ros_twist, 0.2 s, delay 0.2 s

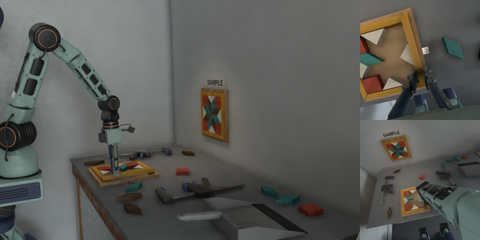R 389 27 51, 4 0 -100, 0 -100 0, 18. Base. Camera 12 -1453 472, 41 90 -14, 91 -42 -3

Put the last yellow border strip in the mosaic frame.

twist: {linear: {x: 0.003, y: 0.002, z: -0.023}, angular: {x: 0.00, y: 0.00, z: 0.00}}
gripper: {position: 0.009}
cmd_vel: {linear: {x: 0.000, y: 0.000}, angular: {z: 0.00}}
